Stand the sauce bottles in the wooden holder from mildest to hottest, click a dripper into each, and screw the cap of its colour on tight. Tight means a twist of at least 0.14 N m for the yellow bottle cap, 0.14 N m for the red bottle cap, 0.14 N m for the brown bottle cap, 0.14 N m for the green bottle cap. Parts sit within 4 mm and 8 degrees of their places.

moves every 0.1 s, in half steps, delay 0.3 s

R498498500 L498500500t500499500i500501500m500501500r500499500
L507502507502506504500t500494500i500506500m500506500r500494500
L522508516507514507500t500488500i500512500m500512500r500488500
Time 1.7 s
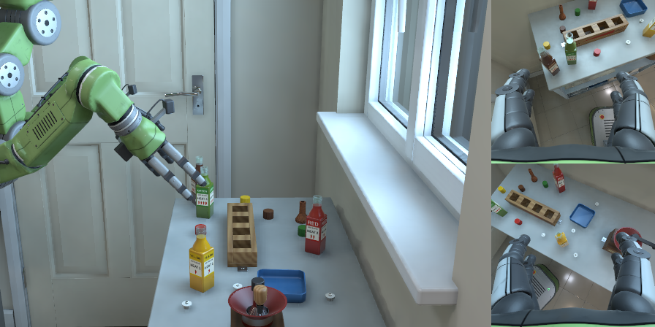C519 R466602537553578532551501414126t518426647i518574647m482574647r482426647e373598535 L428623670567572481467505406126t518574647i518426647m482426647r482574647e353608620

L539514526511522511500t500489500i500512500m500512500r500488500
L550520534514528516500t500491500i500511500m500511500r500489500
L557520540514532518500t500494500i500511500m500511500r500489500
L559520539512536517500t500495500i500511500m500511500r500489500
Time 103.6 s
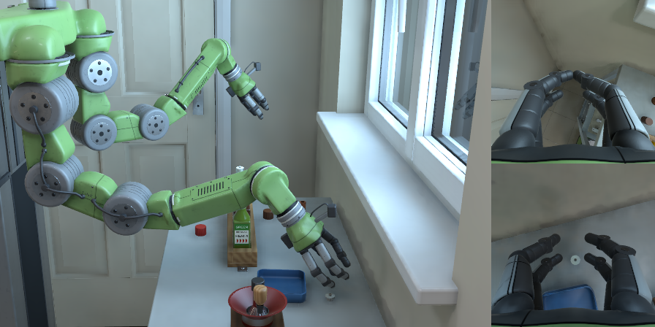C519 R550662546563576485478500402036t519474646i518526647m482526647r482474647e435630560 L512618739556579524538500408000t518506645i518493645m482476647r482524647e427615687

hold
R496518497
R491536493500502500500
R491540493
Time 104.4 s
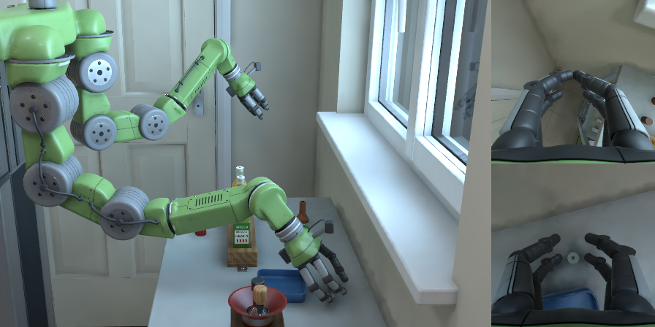C519 R549670545563576485477500403036t519474646i518526647m482526647r482474647e433633560 L512618739556579524538500408000t518506645i518493645m482476647r482524647e427615687

Rt500505500i500494500m500494500r500505500
Rt500511500i500488500m500489500r500511500
Rt500511500m500489500r500512500
Rt500503499i500494498m500495498r500506498
Rt500506498i500489496m500490496r500511496
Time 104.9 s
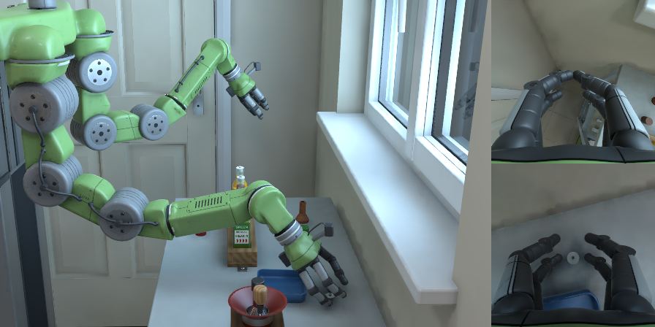C519 R549671545563576485477500403034t519475646i518525647m482525647r482474647e433633560 L512618739556579524538500408000t518506645i518493645m482476647r482524647e427615687

Rt500508497i500487495m500486495r500514495
hold
Ri500494498
Ri500498499
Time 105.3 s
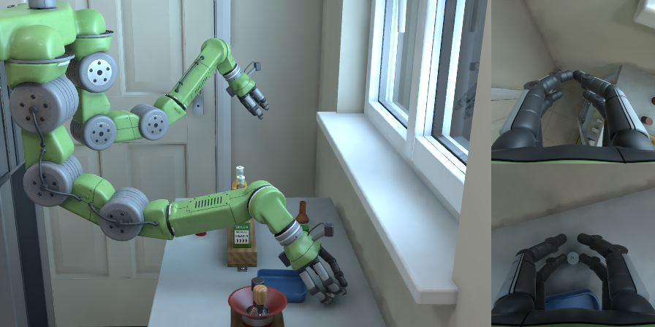C519 R549671545563576485477500403013t519484646i518513645m482516646r482483646e433633560 L512618739556579524538500408000t518506645i518493645m482476647r482524647e427615687

Rt500498501i500502501m500492498r500509498
Rt500495502i500507503m500497499r500504499
Rt500497501i500504502m500494498r500506498
Rt500502499i500498499m500489496r500511496
Rt500505498i500494497m500487495r500513495
Ri500494497
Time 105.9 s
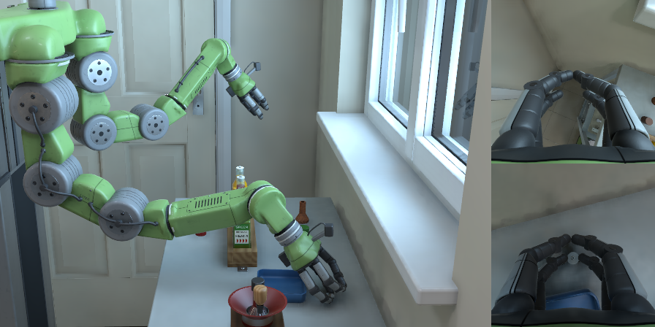C519 R549671545563576485477500403002t519489645i518506644m482516646r482483646e433633560 L512618739556579524538500408000t518506645i518493645m482476647r482524647e427615687

R500492500t500502499
R500480500i500498499
R500462500t500498501i500502501m500492497r500509498
R498446498t500495502i500506503m500496499r500504499
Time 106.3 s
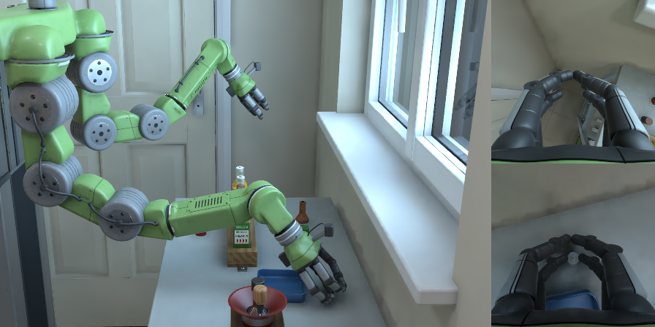C519 R549671545563576485477499403000t519491644i518505643m482516646r482484646e433633560 L512618739556579524538500408000t518506645i518493645m482476647r482524647e427615687

R498450498t500497501i500504502m500494498r500506498
R498472500t500502499i500498499m500489496r500512496
Rt500505498i500494497m500487495r500513495
hold
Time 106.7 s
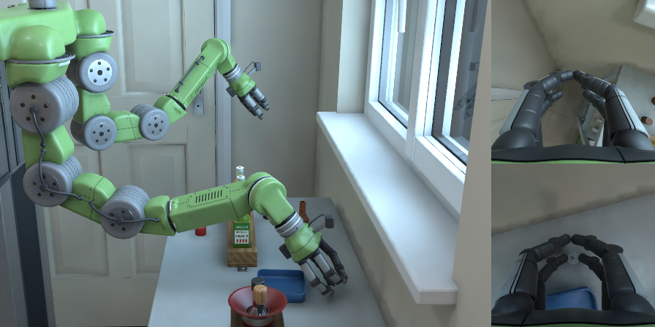C519 R549665545563576485477499403002t519489645i518506643m482516646r482483646e434631560 L512618739556579524538500408000t518506645i518493645m482476647r482524647e427615687

Rt500502499
hold
R496496500
R488486518500498500500t500495502i500506503m500496499r500504499
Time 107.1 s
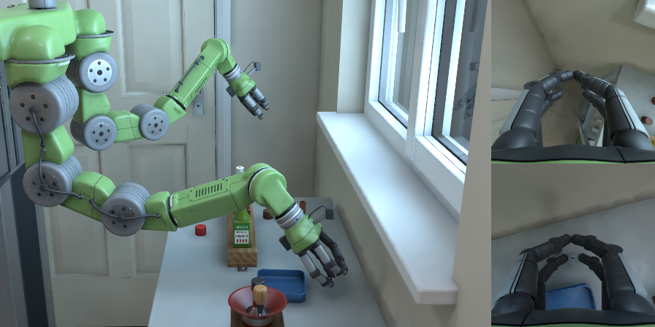C519 R549662545563576485477500403000t519491644i518505643m482516646r482484646e434630560 L512618739556579524538500408000t518506645i518493645m482476647r482524647e427615687

R478474539500496500500
R467462562502492502500t500497501i500504501m500494498r500506498
R459456577502490502500t500503499i500496498m500488496r500511496
R454452584500490502500t500505498i500493497m500487495r500513495
R451454582500492500500m500487495e475500523
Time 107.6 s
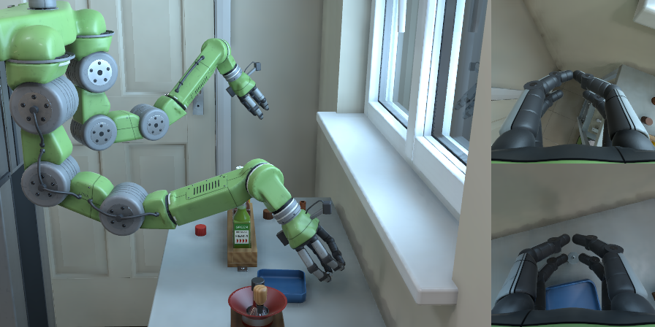C519 R547659549563576486478499402005t519487645i518508645m482516646r482483646e432630561 L512618739556579524538500408000t518506645i518493645m482476647r482524647e427615687

R449456583500492500500e474500521
R447458583500492502500e478498521
R447454583502490502500
R447456581502490502500
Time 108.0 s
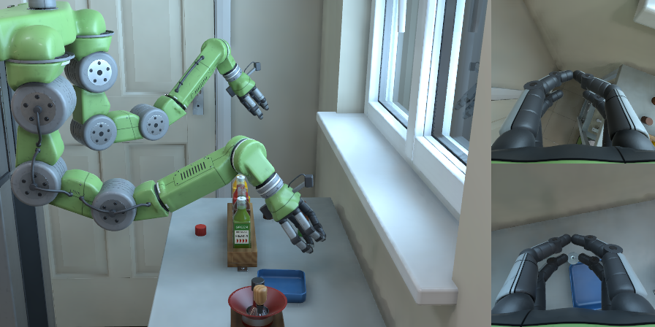C519 R538649566564576490485500401000t519490644i518504643m482516646r482484646e426630566 L512618739556579524538500408000t518506645i518493645m482476647r482524647e427615687

R445456581500492502500
R443456579500492502500
R438456574500490502500
R432458569502490500500
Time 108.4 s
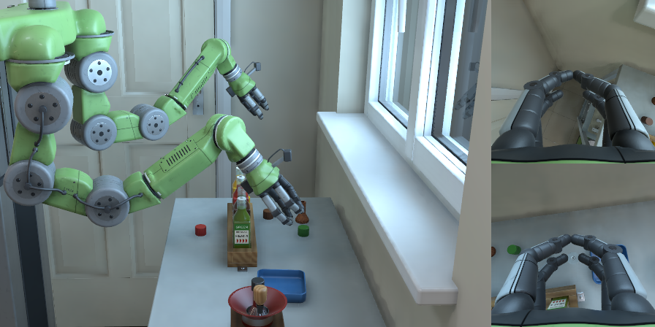C519 R527640583564576494491500400000t519490644i518504643m482516646r482484646e421629570 L512618739556579524538500408000t518506645i518493645m482476647r482524647e428615687

R423460562502492500500
R420462556500494502500
R427470547500494502500
R438484540500494502500
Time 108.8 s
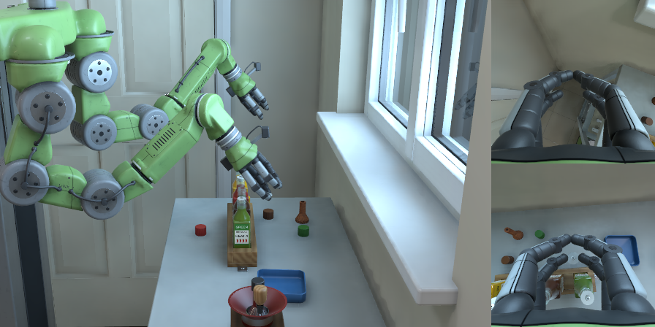C519 R514631599565576498498500400000t519490644i518504643m482516646r482484646e416627573 L512618739556579524538500408000t518506645i518493645m482476647r482524647e428615687

R462504523
R483518508502498500500
R496516498
R498506498
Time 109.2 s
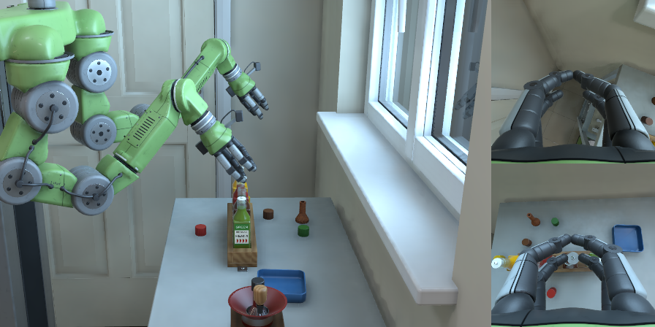C519 R499625610565576501502500400000t519490644i518504643m482516646r482484646e409625574 L512618739556579524538500408000t518506645i518493645m482476647r482524647e428615687

hold
hold
hold
hold
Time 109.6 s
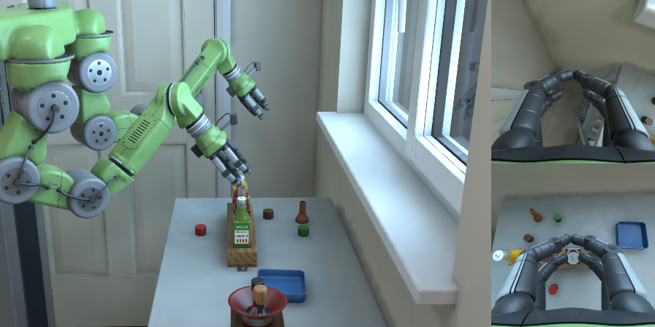C519 R497628611565576502503500400000t519490644i518504643m482516646r482484646e407626573 L512618739556579524538500408000t518506645i518493645m482476647r482524647e428615687

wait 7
R502500498
R504502498498500500500
R508504499
R510504499500500500500
R508506499
R506508497
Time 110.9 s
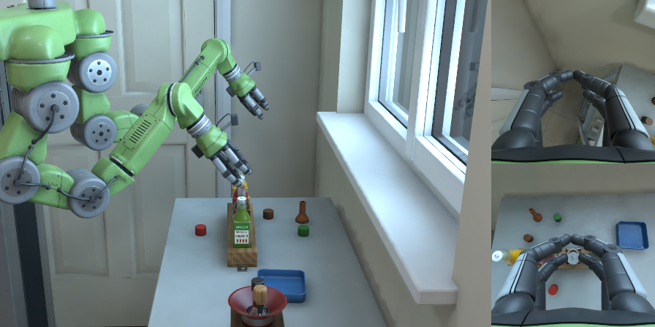C519 R498628611564576502503500400000t519490644i518504643m482516646r482484646e407626573 L512618739556579524538500408000t518506645i518493645m482476647r482524647e428615687

R502508498
R500510498
R498512498
R498512498
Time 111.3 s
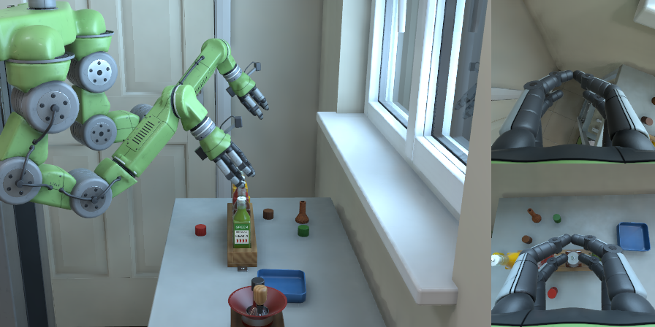C519 R500630611564577502503500400000t519490644i518504643m482516646r482484646e408626573 L512618739556579523538500408000t518506645i518493645m482476647r482524647e428615687

hold
hold
hold
Rt500503501i500499501m500502500r500498500
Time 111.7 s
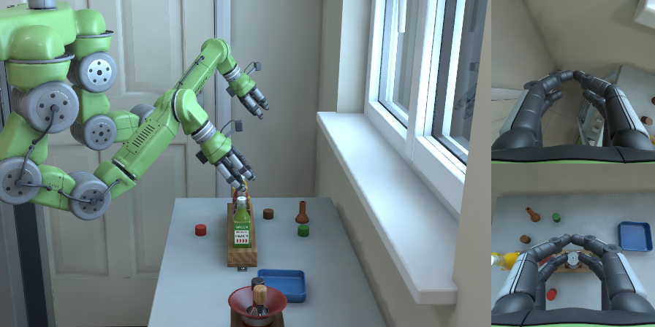C519 R500632611564577502503500400000t519490644i518504643m482515646r482484646e408627573 L512618739556579523538500408000t518506645i518493645m482476647r482524647e428615687

hold
Rt500503501i500499501m500502500r500498500
Rt500504500i500499500m500502499r500498499
Rm500502499r500498499
Rm500503499r500497499
Rm500505501r500496501
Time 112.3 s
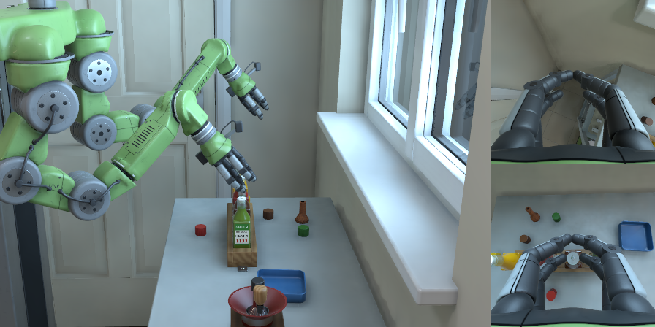C519 R500633611564577502503500400000t519492646i518505645m482518646r482481646e408628573 L512618739556579523538500408000t518506645i518493645m482476647r482524647e428615687

Rm500505501r500496501
hold
hold
R479500496
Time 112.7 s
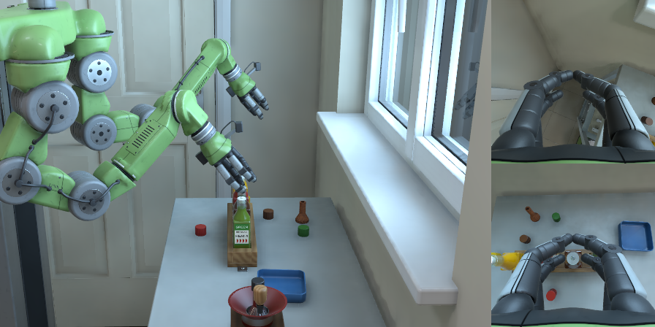C519 R500633611564577502503500400000t519493646i518506645m482520645r482479645e408628573 L512618739556579524538500408000t518506645i518493645m482476647r482524647e428615687

R463502496
R462506499e477510489
R471510497e485512492 Le502500502
R486516498
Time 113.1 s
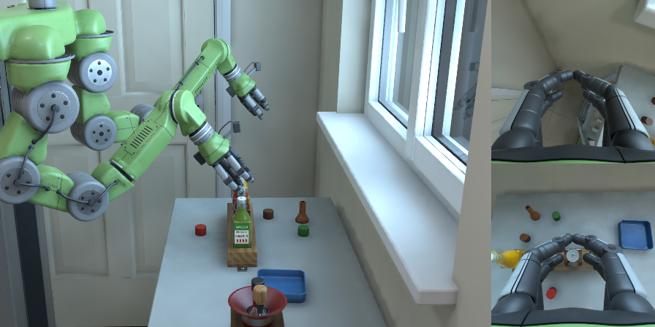C519 R498633611564577502503500400000t519493646i518506645m482524646r482476646e407628572 L512618739556579523538500408000t518506645i518493645m482476647r482524647e428615687

R496518498
R498520498
R498520498t500503499
R498524496t499504498i500497499
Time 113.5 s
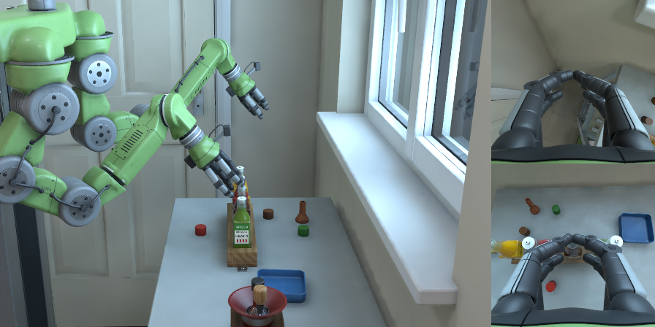C519 R493636611564576502503500400000t519493646i518506645m482524646r482476646e403630570 L512618739556579523538500408000t518506645i518493645m482476647r482524647e428615687

R498526496t498505498i500496499
R500526496t497506498i500494499
Rt497507498i500493499
Rt496508498i500491499
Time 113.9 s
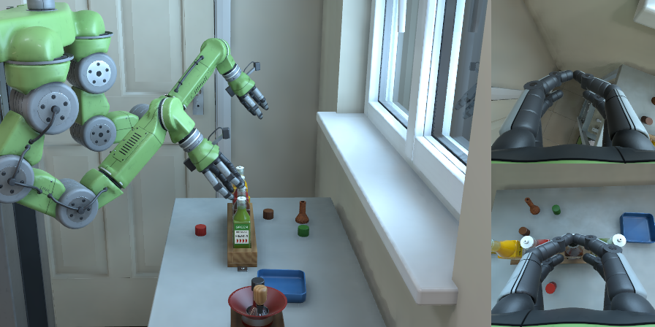C519 R493637611566575502503500400000t519494645i518506644m482524646r482476646e401631569 L512618739557579524538500408000t518506645i518493645m482476647r482524647e428615687

Rt495508497i500490498
R500522496 L501500494502502502500t500511501i500490501m500507500r500493500
R500502496t500501499i500499499 L505506477507510505500t500517501i500485501m500502500r500498500
R501476492t500502497 L509514459512522513500t500520501i500480501m500495500r500505500
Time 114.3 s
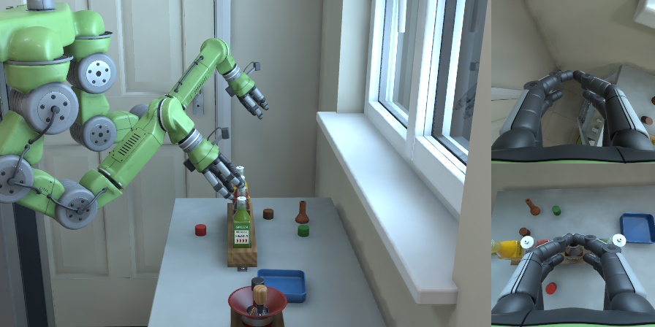C519 R493637611567575502503501400000t519495646i518506645m482524646r482476646e401631569 L512618739557579523538500408000t518506645i518493645m482476647r482524647e428615687

R511446475i500498498 L513520440518534518500t500515501i500484501m500491500r500509500
R521426455t500503498 L516522428523540521500t500508500
R530444430500502502500t500502500 L515524420523544523500
R540468413500502502500 L513526420521546524500
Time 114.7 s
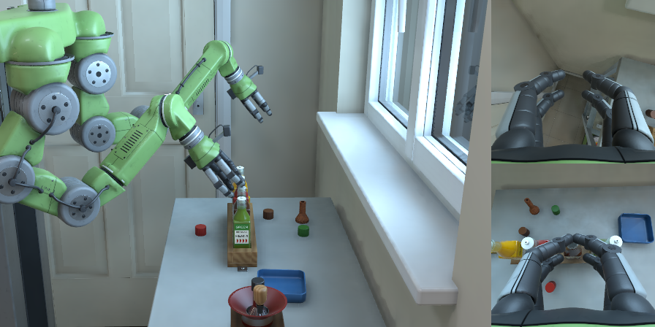C519 R494634610565576502503500400000t518494645i518507646m482524646r482476646e402630570 L513621734554581522528508404031t518524647i518477646m482476647r482524647e428616685

R545484404500502502500 L515528420519546522500
R545490404e527498487 L517530421519546522500e506500485
R545490406500502500500e533498486 L518530417519550524500
R545490406 L518530413519554524500
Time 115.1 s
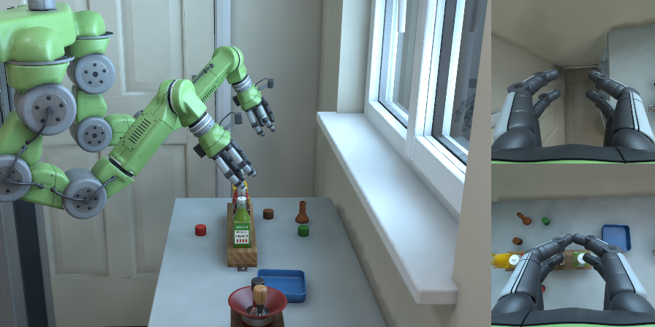C519 R501624595563577502502500400000t518493646i518507645m482524646r482476646e407625570 L517626717547586520494526404043t518529647i518471647m482470647r482530647e430617679

R545490406500502500500 L519532407517558524500
R543490404 L518536401517562524500
R543490404498502500500 L520538399517566524500
R545490406 L520538399515566524500
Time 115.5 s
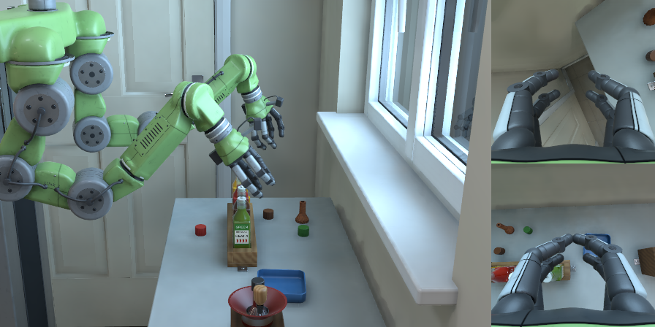C519 R511622576563578501501500400000t518494646i518507645m482524646r482476646e413624567 L521633700538591516454534418043t518529647i518470647m482470647r482530647e433617673

R545490408500502500500 L520538397513566525500
R543490408500502500500 L522538397511568525500
R539490419 L522538397509570523500
R532492432498502500500 L522538397507570521500
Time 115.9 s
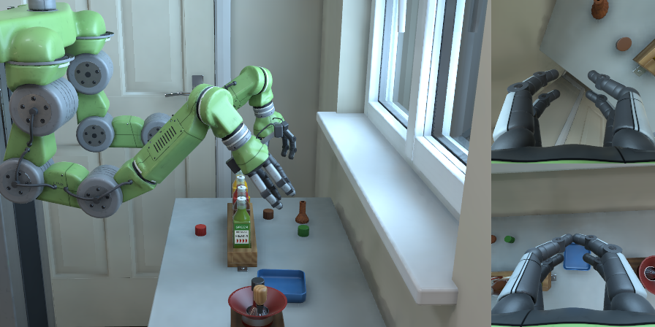C519 R521620556562579501501500400000t518494646i518507645m482524646r482476646e422620561 L525642678528595512417530453043t518529647i518470647m482470647r482530647e438617666

R522494451 L520538399504570520500
R513494470 L520536399502570518500
R504496485 L520536399498570518500
L520536401498570516500
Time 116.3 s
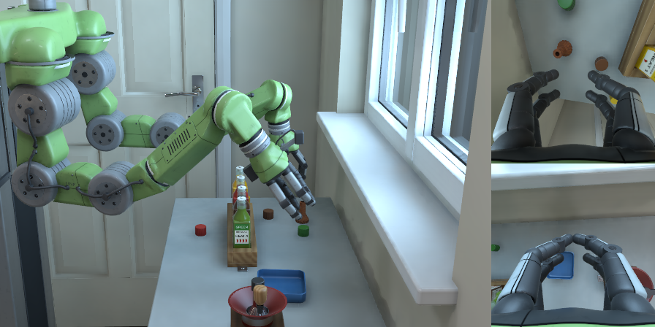C519 R530619539561579500500500400000t518494646i518507645m482524646r482476646e430616555 L530650656516598508401515502043t518529647i518470647m482470647r482530647e446614659

L517534409496564515500
L515532424495554513500
L510528450495536507500
L504524479496518500500
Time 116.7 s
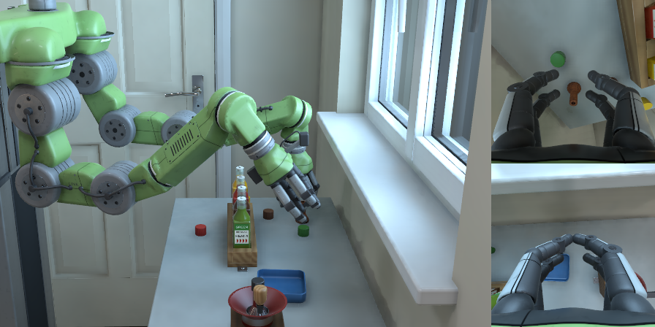C519 R531619536561579500500500400000t518494646i518507645m482524646r482476646e432614553 L535658635504600503414502551043t518529647i518470647m482470647r482530647e456610650

L500514496
hold
hold
L498500502
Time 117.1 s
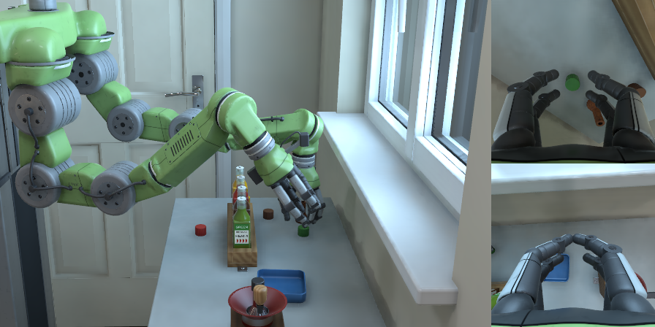C519 R531619536561579500500500400000t518494646i518507645m482524646r482476646e432615553 L537664626499600500428499569043t518529647i518470647m482470647r482530647e462608645

hold
hold
R498498504 L497498504
R499498506
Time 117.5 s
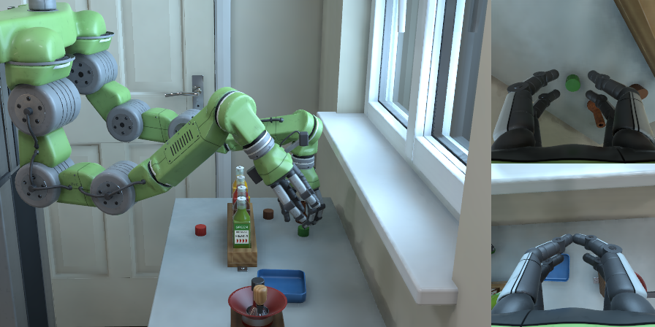C519 R531619536561579500500500400000t518494646i518507645m482524646r482476646e432615553 L537665626500600500427500569043t518529647i518470647m482470647r482530647e462608645

hold
L498498502
hold
hold
L496518498
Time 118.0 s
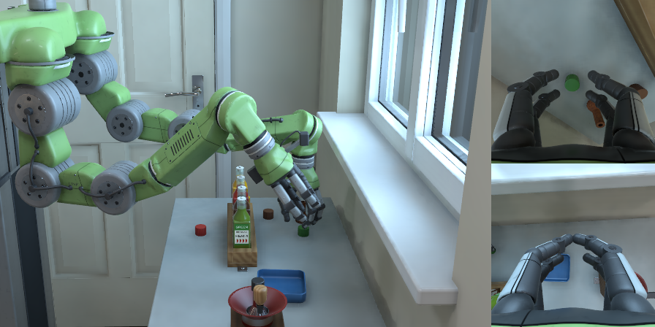C519 R531619537561579499500500400000t518494646i518507645m482524646r482476646e432615553 L537665626500600500427500569043t518529647i518470647m482470647r482530647e462609645

L493538495
L494542497
L498528498
L498514500500500500500
hold
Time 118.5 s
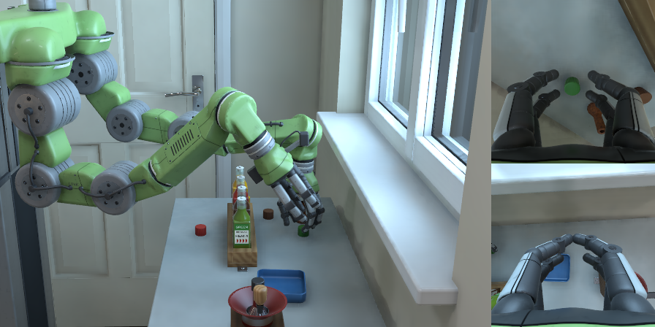C519 R531619537561579500500500400000t518494646i518507645m482524646r482476646e432615553 L536669626500600500427500569043t518529647i518470647m482470647r482530647e461610645

hold
Lt500497500i500503500m500503500r500497500
Lt500492500i500509500m500509500r500491500
Lt500497500i500502500m500502500r500498500
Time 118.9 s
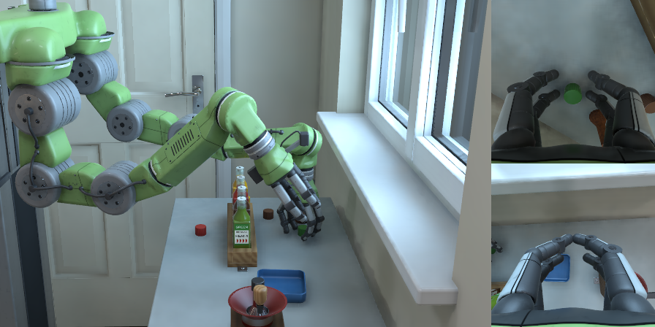C519 R531619537561579500500500400000t518494646i518507645m482524646r482476646e432615553 L536673625499600500427500569043t518529647i518470647m482470647r482530647e461612645

Lt500490498i500515496m500515496r500485496
Lt500498500i500503500m500503500r500497500
Lt500496500i500504500m500504500r500496500
Lt500497499i500504499m500506498r500493498
Lt500483493i500525489m500527489r500473489
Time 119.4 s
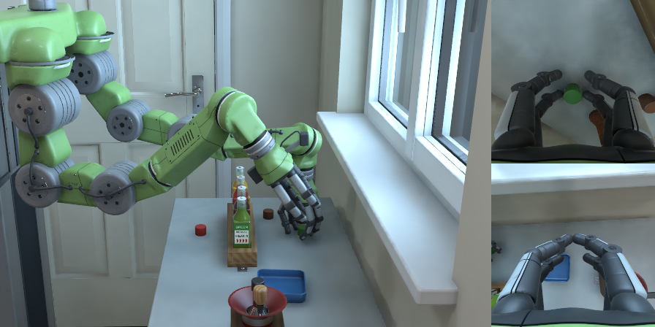C519 R531619537561579500500500400000t518494646i518507645m482524646r482476646e432615553 L536673625499600500427500569030t518523646i518477646m482477646r482523646e461612645

Lt500472485i500540476m500542475r500458475
Lt500473485i500537475m500545471r500455471
Lt500485491i500521487m500540476r500460476
Lt500492496i500511494m500532484r500468484
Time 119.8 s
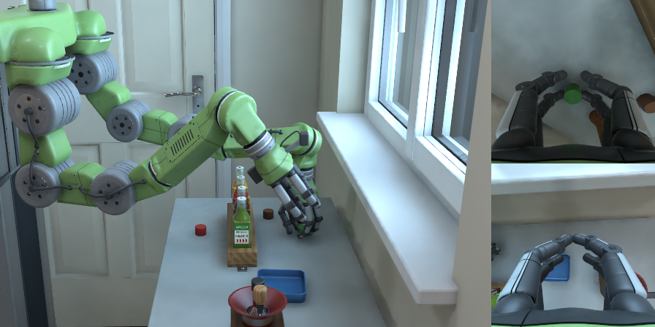C519 R531619537561579500500500400000t518494646i518507645m482524646r482476646e432615553 L536673625500600500427500569011t518515644i518488643m482480646r482520646e461612645

Lt500512505i500482508m500501501r500499501
Lt500512505i500482508m500502502
Lr500498501
L498496502r500496500
L498486502m500505499
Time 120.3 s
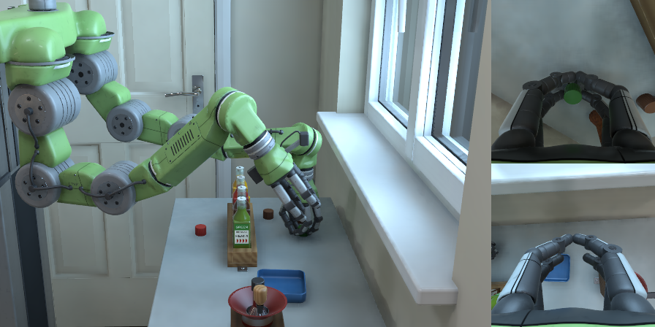C519 R531619537561579500500500400000t518494646i518507645m482524646r482476646e432615553 L536673625500600500427500569004t518513644i518493642m482480646r482521647e461612645

L498472502t500499500r500494499
L496456500i500501500m500506498
L496448500r500493499
L496462500m500507498r500493498
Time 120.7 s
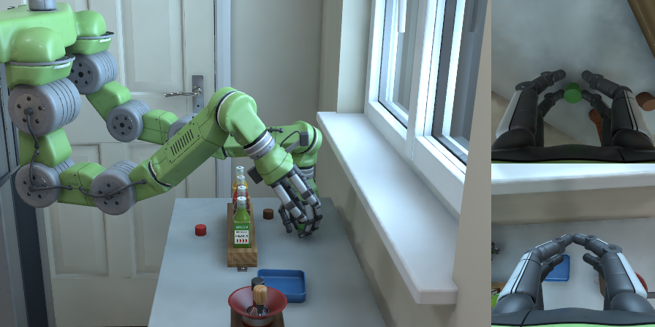C519 R531619537561579500500500400000t518494646i518507645m482524646r482476646e432615553 L536671625500600500427500569023t518520646i518481647m482479648r482521648e461611645

Lm500507498r500492498
L498498502t500499500m500507497r500492497
Lm500508497r500491497
hold
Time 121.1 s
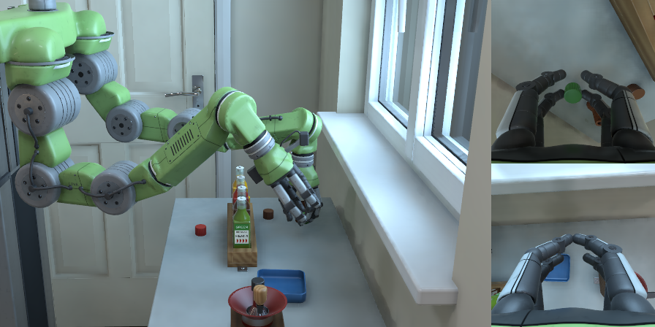C519 R531619537561579500500500400000t518494646i518507645m482524646r482476646e432615553 L536663625500600500427500569021t518519646i518481647m482479648r482521648e461608645

Lm500509497r500491497
L496496500m500510497
R498492502e502494500 L496492500r500490497e504492500
R498480502e502482500 L498480502r500490497e504480500
R498466500e502468500 L498468502m500511496r500489496e504466500
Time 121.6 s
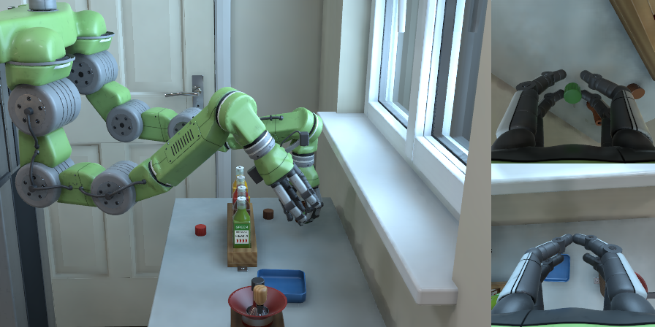C519 R531619537561579500500500400000t518494646i518507645m482524646r482476646e432615553 L536663625499600500427500569020t518518646i518482647m482479647r482520647e462607645

R496456500e504458500 L498456502e504456500
R496446502e506452499 L496446500m500512496e504450498
R498444502e506450499 L496444500r500488496e504448500
R498448502e504450500 L496448500m500513496e504450500
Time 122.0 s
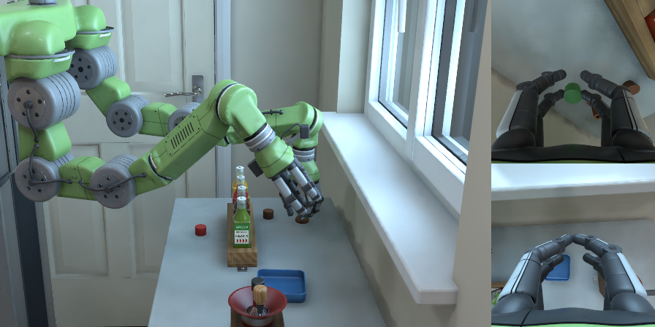C519 R531614537561579500500500400000t518494646i518507645m482524646r482476646e432611553 L536658625499600500427500569020t518518646i518482647m482479647r482520647e462604645

R498450500e502450500 L498450502e504450500
R498452500e502454500 L498452502m500514496r500487496e504452500
R498454500e502456500 L498454502r500487495e504454500
R496456502e502458500 L496456500e502456500
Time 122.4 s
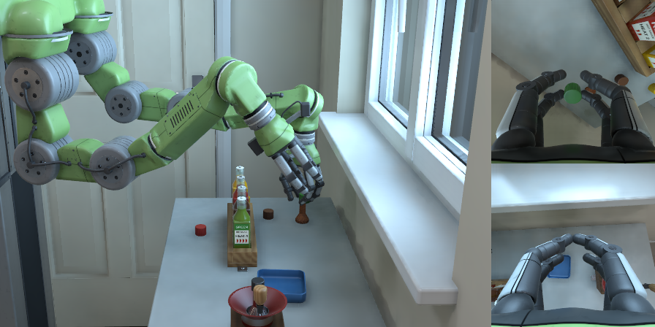C519 R531603537561579500500500400000t518494646i518507645m482524646r482476646e433601553 L536647625499600500427500569020t518518646i518482647m482480647r482520647e462593645

R496456502e502458500 L496456500m500515495r500486495e504456500
R496458502e502458500 L496458500r500486495e504456500
R498458502e502458500 L496458502e504456500
R498456502e504456500 L498454502m500516495r500485495e504454500
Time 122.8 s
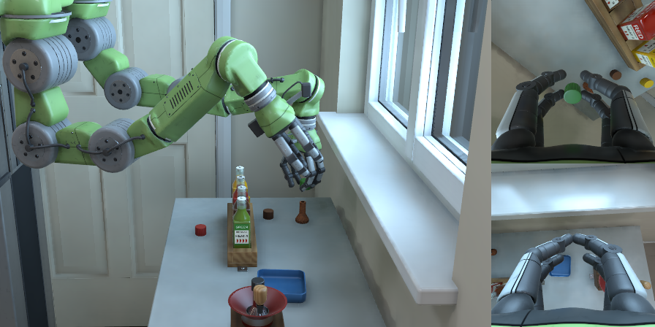C519 R531593537561579500500500400000t518494646i518507645m482524646r482476646e433591553 L536638625500600500427500569020t518518646i518482647m482480647r482520647e462584645

R498454502e504456500 L498454502m500517494e504454500
R496458500e502458500 L496458502e504456500
R496466500e500464500 L496466502e502462500
R496478500e500474500 L496478500r500484494e504472500
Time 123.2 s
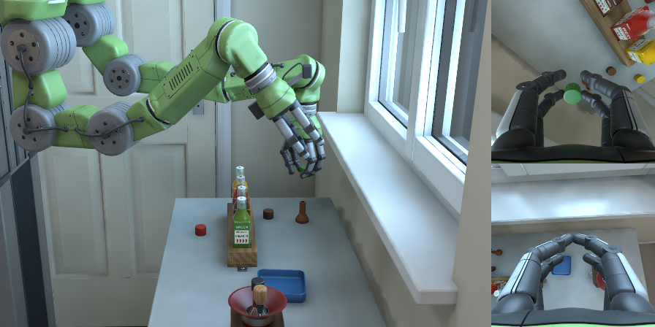C519 R531584537561579500500500400000t518494646i518507645m482524646r482476646e433582553 L536629625500600500427500569020t518518646i518482647m482480647r482520647e462575645

R498490502 Lm500518494
Lm500518493
L498498502m500519493r500483494
hold
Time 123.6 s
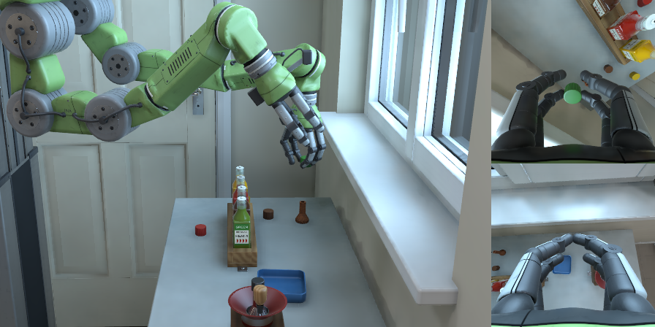C519 R531579537561579499500500400000t518494646i518507645m482524646r482476646e432575553 L536623625499600500427500569020t518518646i518482647m482480647r482520647e462567645

Lm500519493
Lr500482494
L492498497500494500500m500520493
L478498484500472500500m500520492r500482493
L462500468500446500500r500481493
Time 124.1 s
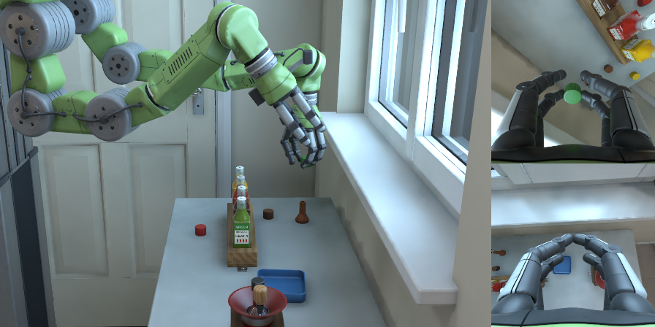C519 R531579537561579500500500400000t518494646i518507645m482524646r482476646e432575553 L536623625499600500427500569020t518518646i518482647m482480647r482520647e461567645

L446500454502422500500m500520492
L437500443502408500500m500521492r500480493
L430500440500400500500
L430500440500398500500e455502481
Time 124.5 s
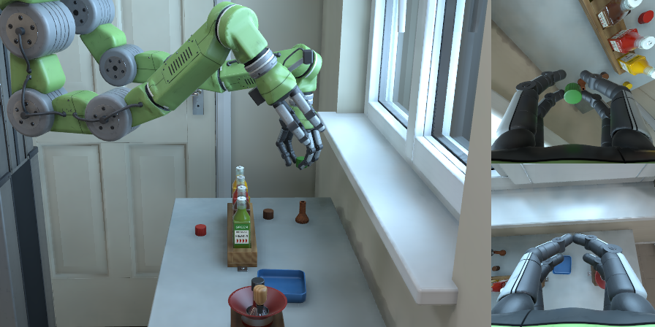C519 R531579537561579500500500400000t518494646i518507645m482524646r482476646e432575553 L533623622500600500415500553020t518518646i518482647m482480647r482520647e458568643

L432502440500398500500r500479492
L435502441500400500500
L433502442498400500500r500478492
L437502445498404500500m500522491e466494484
